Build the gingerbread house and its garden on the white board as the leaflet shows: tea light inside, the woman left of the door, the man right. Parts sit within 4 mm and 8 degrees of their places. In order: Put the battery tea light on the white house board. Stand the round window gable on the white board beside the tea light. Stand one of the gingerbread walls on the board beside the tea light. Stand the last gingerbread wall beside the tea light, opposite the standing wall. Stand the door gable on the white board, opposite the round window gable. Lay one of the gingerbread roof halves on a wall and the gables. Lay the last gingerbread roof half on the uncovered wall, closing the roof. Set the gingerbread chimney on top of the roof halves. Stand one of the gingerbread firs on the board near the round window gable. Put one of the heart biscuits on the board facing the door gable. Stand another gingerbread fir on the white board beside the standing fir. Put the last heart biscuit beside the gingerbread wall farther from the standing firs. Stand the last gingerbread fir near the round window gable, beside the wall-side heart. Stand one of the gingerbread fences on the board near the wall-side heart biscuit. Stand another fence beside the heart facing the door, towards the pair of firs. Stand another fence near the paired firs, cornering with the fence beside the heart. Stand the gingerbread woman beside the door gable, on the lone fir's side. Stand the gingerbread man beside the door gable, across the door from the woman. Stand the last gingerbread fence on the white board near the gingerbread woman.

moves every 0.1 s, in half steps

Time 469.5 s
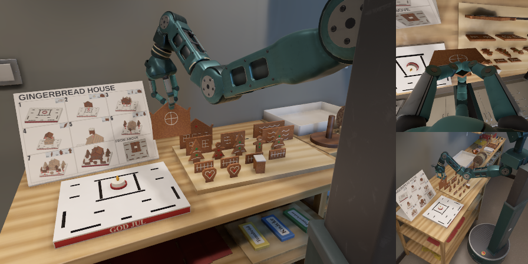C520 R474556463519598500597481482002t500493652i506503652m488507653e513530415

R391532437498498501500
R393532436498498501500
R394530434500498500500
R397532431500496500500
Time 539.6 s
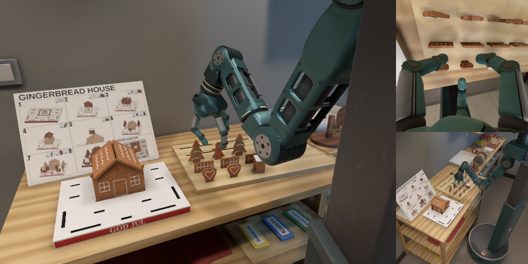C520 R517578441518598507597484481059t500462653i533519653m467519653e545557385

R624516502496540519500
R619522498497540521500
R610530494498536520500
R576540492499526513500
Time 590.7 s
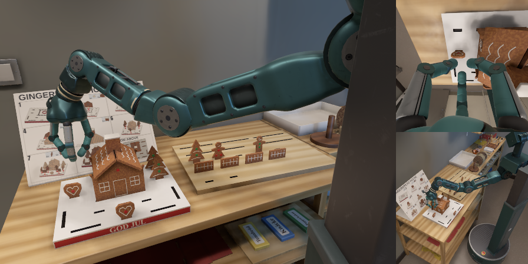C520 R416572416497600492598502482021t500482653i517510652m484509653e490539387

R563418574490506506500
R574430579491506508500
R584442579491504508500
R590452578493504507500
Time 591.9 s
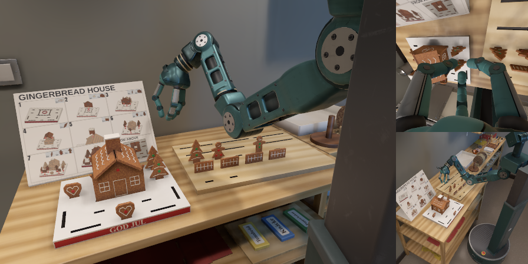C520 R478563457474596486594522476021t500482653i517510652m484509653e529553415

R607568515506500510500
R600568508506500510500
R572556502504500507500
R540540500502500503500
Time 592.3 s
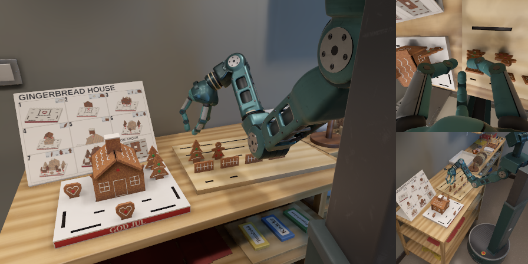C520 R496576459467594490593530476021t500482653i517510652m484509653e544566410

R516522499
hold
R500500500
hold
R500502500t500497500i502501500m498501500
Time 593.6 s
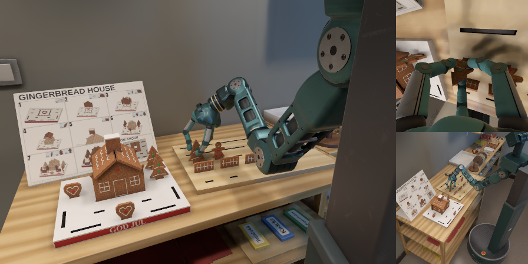C520 R497594459467594490593530476026t500479653i518511652m481511653e547573403

hold
hold
Rt500506500i496498500m505497500
hold
Rt500506500i496498500m505497500
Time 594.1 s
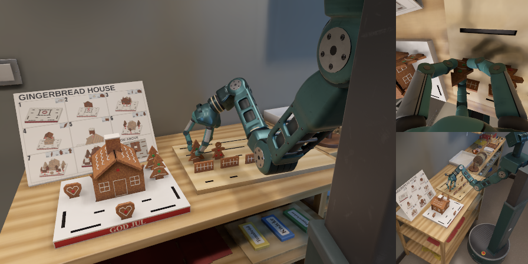C520 R497594459467594490593530476019t500483653i516509652m484509653e547573403

Rt500506500i496497500m505497500
Rt500506500i496498500m505497500
Rt500506500i496497500m505497500
Rt500500499i495497500m501499499
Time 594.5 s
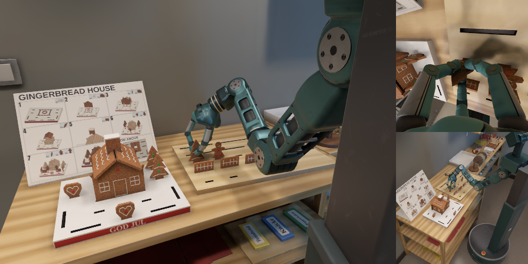C520 R497593459467594490593530476010t500488654i512507653m487507654e547573403

Ri495497500
Ri494497499
Ri494496499
Rt500504498i494497496m507496496
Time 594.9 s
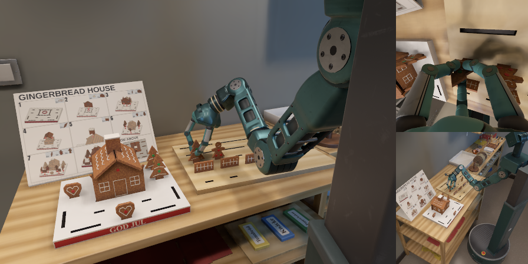C520 R497594459467594490593530476009t500487652i509505654m486508654e547573403

Rt500508496i490494493m513493493
Rt500511495i486492490m517490491
hold
hold
Ri488493492m516491491
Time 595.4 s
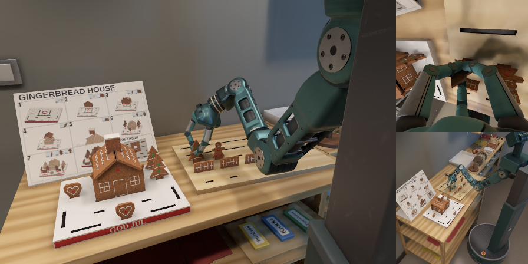C520 R497594459467594490593530476004t500492651i507504652m487507653e547573403

hold
hold
R500474500
R497452502
R471450514498500501500
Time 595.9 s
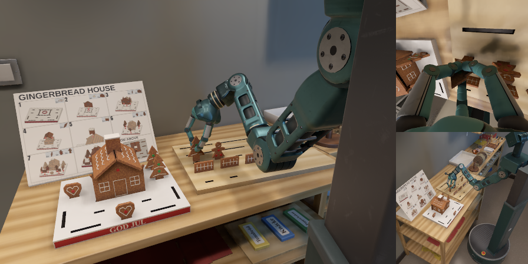C520 R497589459467594490593530476004t500492651i506504652m487507653e547572405

R440462524496500500500
R408468535496500500500
R385474535496498500500
R373478528496498500500
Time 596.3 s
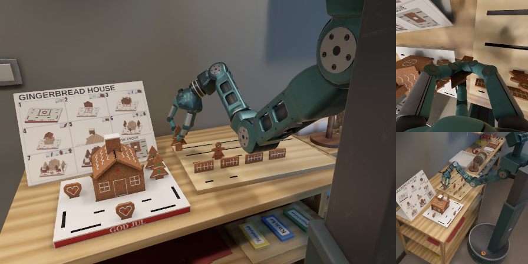C520 R479582465467594486593529476004t500492651i506504652m487507653e536561413

R370478516
R371476502498500501500
R371474487497500499500
R374474473
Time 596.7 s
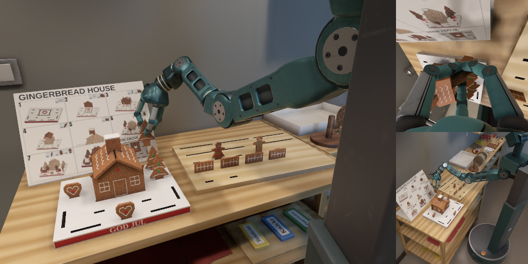C520 R451577465468593483593527476004t500492651i506504652m487507653e520544417

R377474460500498500500
R385474443502496499500
R395470427502496499500
R405470414502496499500
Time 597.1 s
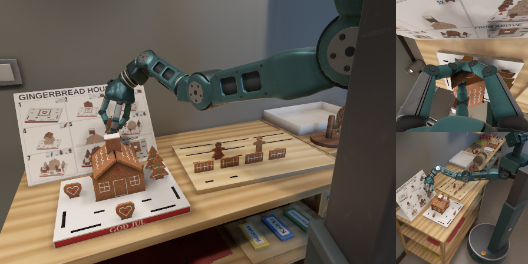C520 R427571453470594482594526478004t500492651i506504652m487507653e505532412

R414472405502496499500
R422490400501496502500
R432514401
R453558423500498500500
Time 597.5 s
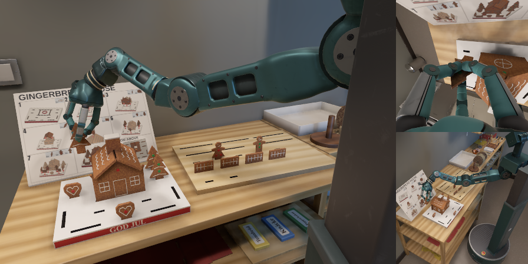C520 R410569432471594481595526481004t500492651i506504652m487507653e496534400

R472588452
R489584479
R498558494
R502530499
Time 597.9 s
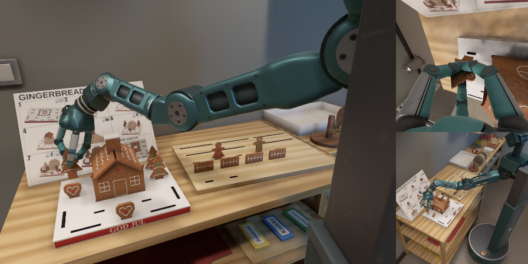C520 R407585425471594481595526481004t500492651i506504652m487507653e495539395

R502514499
R500504500
hold
hold
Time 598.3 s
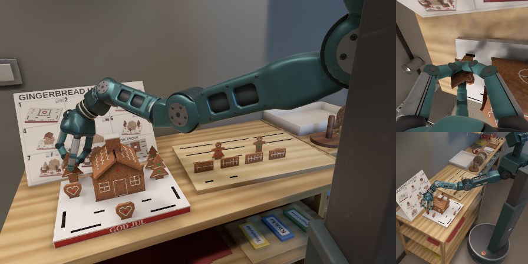C520 R407587425471594481595526481004t500492651i506504652m487507653e495540395

R502502499500498500500
R502506499500494500500
R501510502500492500500
R499510503
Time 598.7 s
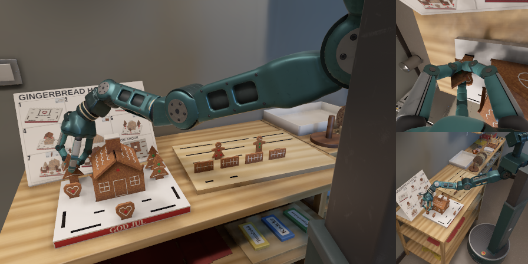C520 R407589425472594480596526485004t500492651i506504652m487507653e495538396

R500510500
R500510500
R500512500
R500510500
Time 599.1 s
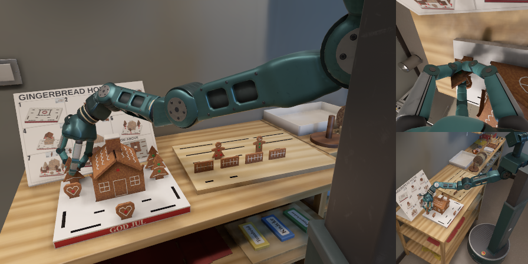C520 R407591425472594480595526485004t500492651i506504652m487507653e495538396

R500510500
R500512500
R500510500
hold
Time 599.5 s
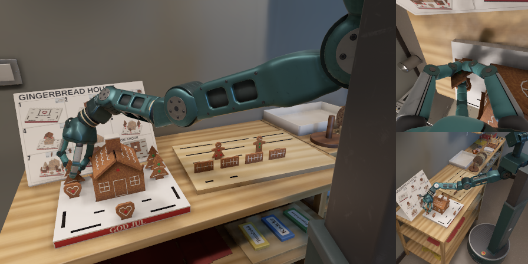C520 R407593425472594480595526485004t500492651i506504652m487507653e494537397

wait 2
R500498500t500506497i489494493m515491492
Rt500501499i496497496m509495495
Rt500494501i505503500m501499498
R500498500t500490502i509505501m497502500
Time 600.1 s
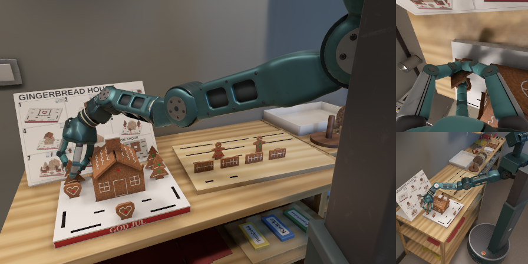C520 R407593425472594480595526485006t500490651i508504651m487508653e494537396

Rt500490502i509505501m497502499
Rt500493501i508505501
Rt500498500i503502500
R502498499t500499500i502501500m498501500
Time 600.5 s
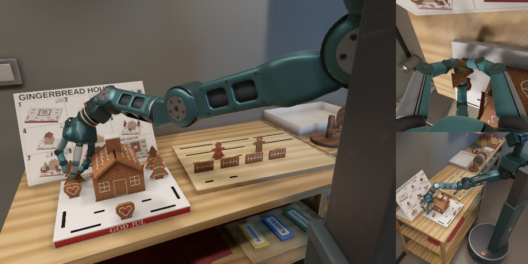C520 R407593425472594480595526485022t500480653i517510652m484509652e494537397

R502478499t500494500i505503500m494503500
R500456500
R500438500
R500428500t500499500
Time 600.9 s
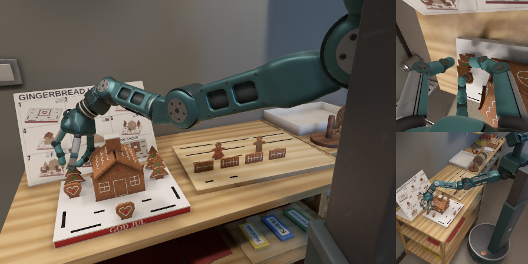C520 R407585425471594480595526485033t500475653i521512652m479512652e495538396

R503412505
R509396511502500499500
R535402525505504497500
R564418537509508492500
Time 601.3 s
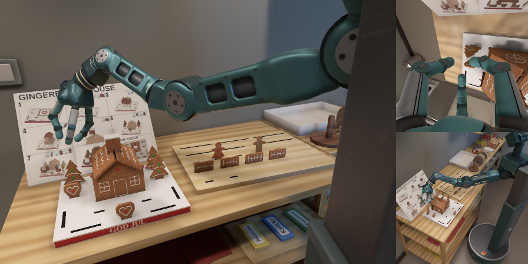C520 R410565428472594483595526485034t500475653i522513652m478513652e494534398

R592456544511512491500
R607490546511514488500
R614520541512516485500
R613532532510518486500
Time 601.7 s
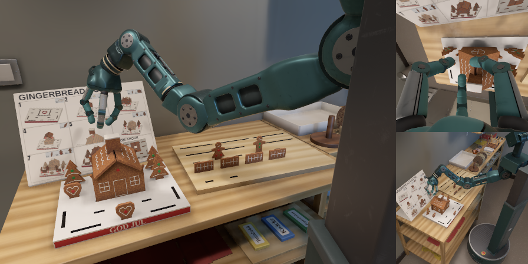C520 R431560438477597494595521477034t500475653i522513652m478513652e502545401

R617538523510520486500
R618538518510520486500
R620538514509522487500
R621536511508522486500
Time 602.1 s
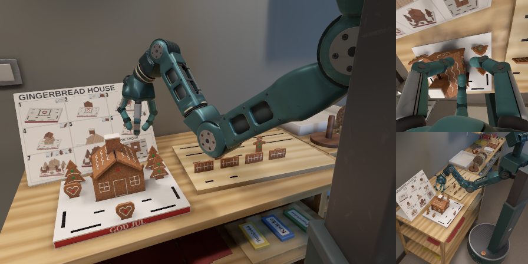C520 R456567442485599504592516463034t500475653i522513652m478513652e514560400

R619536508508524486500
R617536506508526486500
R619536505506528484500
R620534509506530484500
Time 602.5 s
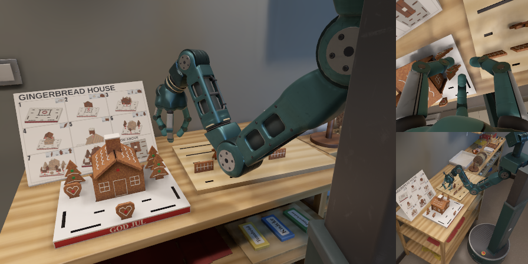C520 R482575444496599512584510447034t500475653i522513652m478513652e525570396

R620534514506532484500
R619532516506534484500
R619530519505538482500
R618528522504540483500
